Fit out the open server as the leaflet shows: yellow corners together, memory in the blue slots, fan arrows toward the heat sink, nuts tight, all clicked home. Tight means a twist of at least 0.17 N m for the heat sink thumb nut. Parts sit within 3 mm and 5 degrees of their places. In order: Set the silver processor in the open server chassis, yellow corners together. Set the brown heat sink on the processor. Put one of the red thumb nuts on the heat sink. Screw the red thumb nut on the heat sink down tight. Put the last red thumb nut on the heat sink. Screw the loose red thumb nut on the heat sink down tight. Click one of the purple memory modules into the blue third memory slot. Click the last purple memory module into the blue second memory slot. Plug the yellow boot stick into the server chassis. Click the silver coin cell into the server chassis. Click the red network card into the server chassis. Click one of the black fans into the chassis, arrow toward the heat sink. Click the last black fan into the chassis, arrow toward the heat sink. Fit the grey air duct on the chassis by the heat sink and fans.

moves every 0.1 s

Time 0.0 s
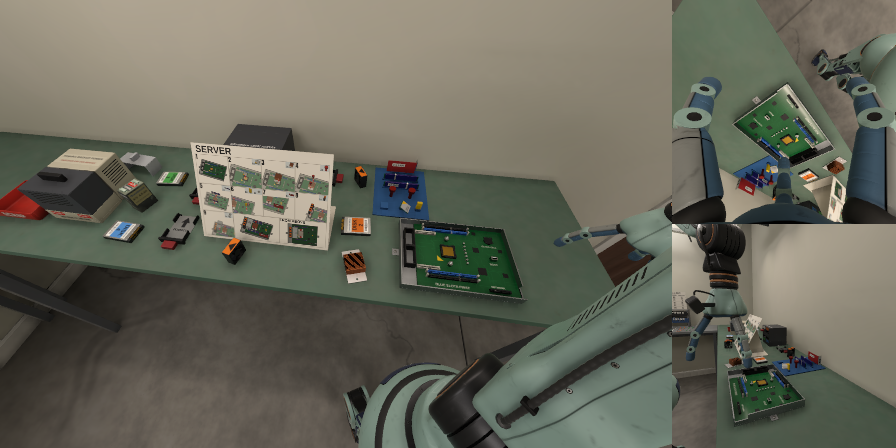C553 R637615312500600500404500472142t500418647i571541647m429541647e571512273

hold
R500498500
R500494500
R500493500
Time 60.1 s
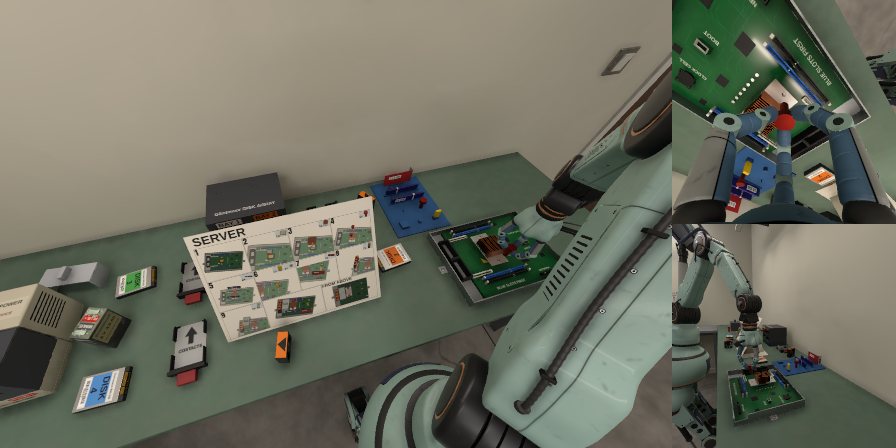C553 R622649344500600500416500446019t500484646i516509646m484509646e580526297

R500509500
R500509500499500500500
R501509500
R501508501
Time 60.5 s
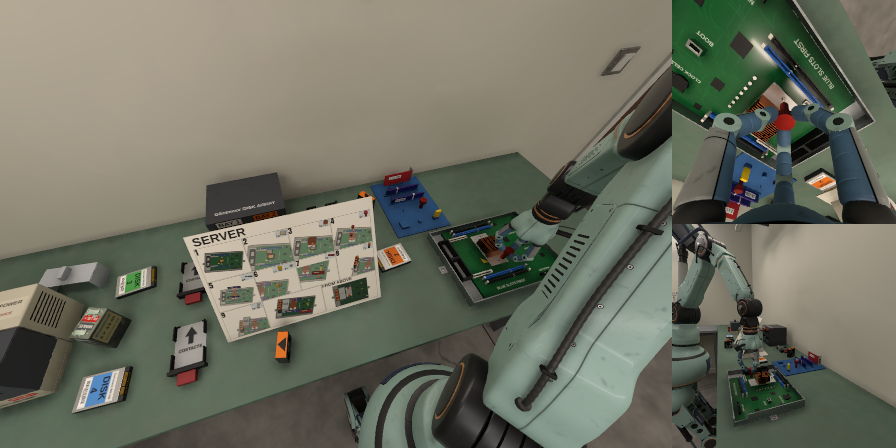C553 R622653344500600500416500446019t500484646i516509646m484509646e582528299

R500508500
R500508500
R500505500
hold
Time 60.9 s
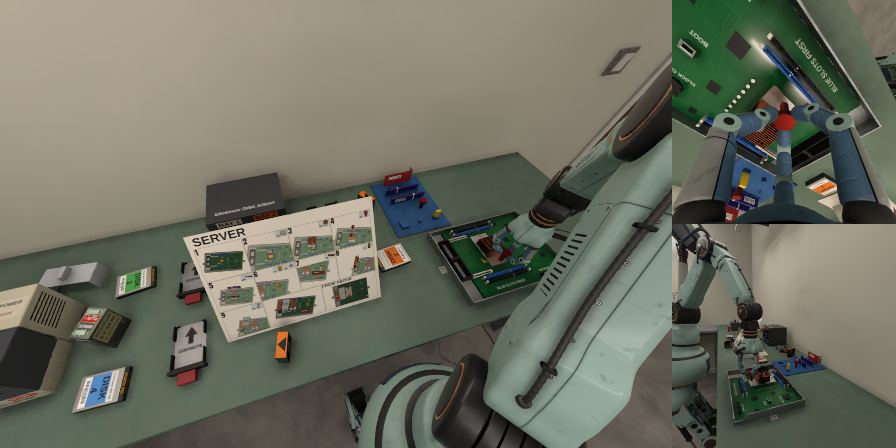C553 R622656344500600500416500446019t500484646i516509646m484509646e583529301

hold
hold
R500502500
R500503500
R500503500
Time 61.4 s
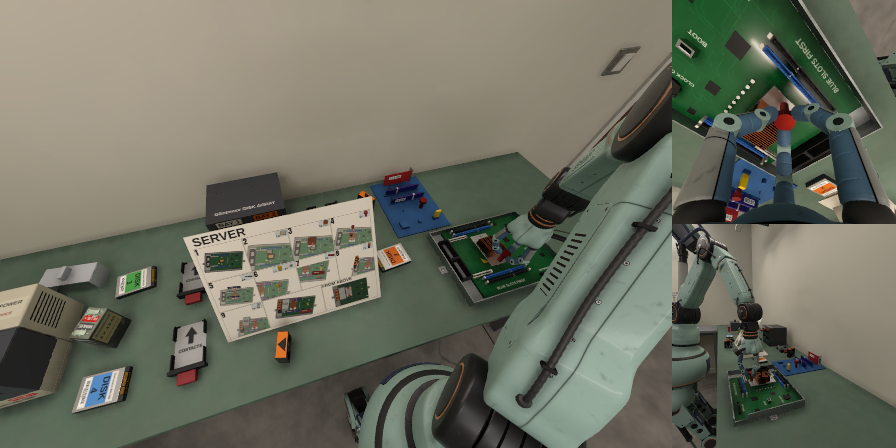C553 R622657344500600500416500446019t500484646i516509646m484509646e583530301

R500503500
R500503500
R500503500
R500504500
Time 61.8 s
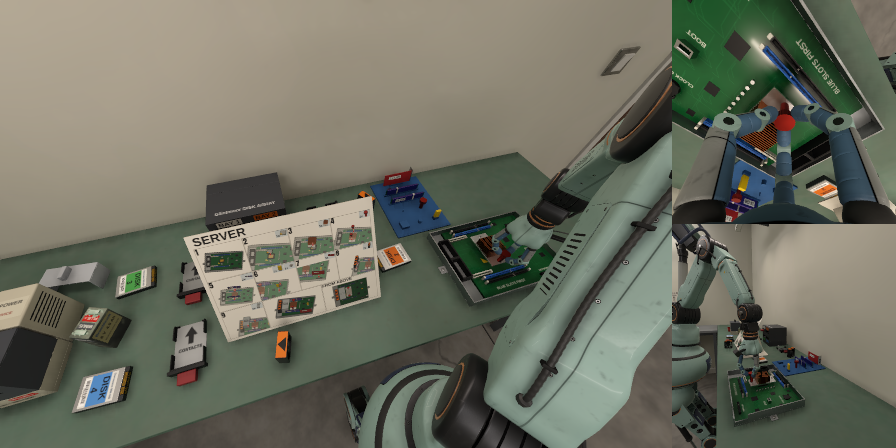C553 R623657344500600500416500446019t500484646i516509646m484509646e583530302

R500500500
hold
hold
R499500500
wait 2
R499500500500524500500t500513494i483491491m517490491
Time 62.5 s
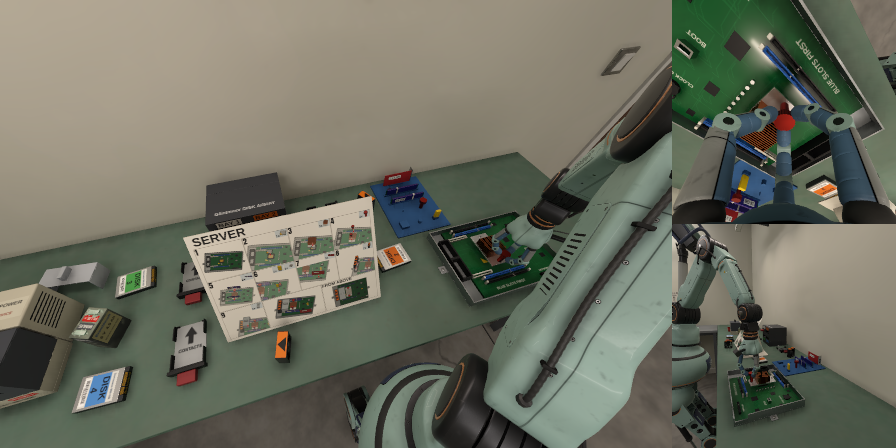C553 R622657344500600500416500446019t500483646i516509646m484509646e583530301

R499500500500549500500
R500500500500560500500i482491490
R500500500500561500500
R499500500500560500500
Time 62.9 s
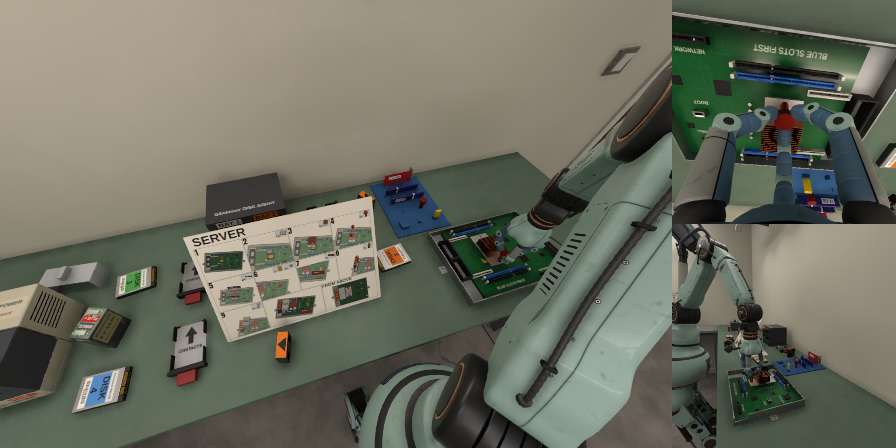C553 R622657344500600499403500523019t500483646i516508646m485509646e583530301

R499500500500560500500
R500500500500560500500
R500500500500560500500
R500500500500560499500
